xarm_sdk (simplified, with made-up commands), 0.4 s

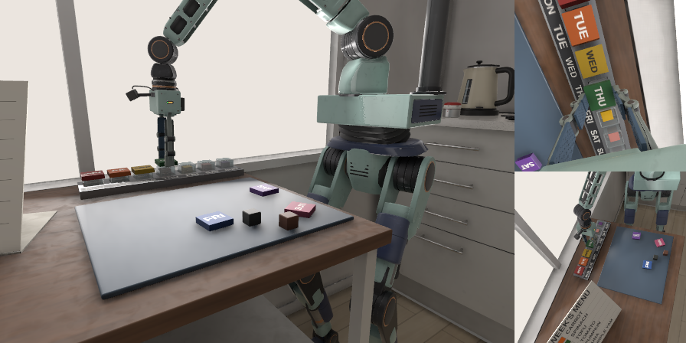R 469 -343 73, 3 -5 -100, -19 -98 4, 50. Base. Camera 868 475 235, -66 -72 -23, -74 68 0
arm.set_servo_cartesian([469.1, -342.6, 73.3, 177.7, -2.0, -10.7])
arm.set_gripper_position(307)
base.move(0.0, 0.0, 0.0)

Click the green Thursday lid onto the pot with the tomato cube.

arm.set_servo_cartesian([471.8, -345.6, 68.8, 177.0, -2.9, -10.7])
arm.set_gripper_position(247)
base.move(-0.1, 0.0, 0.0)
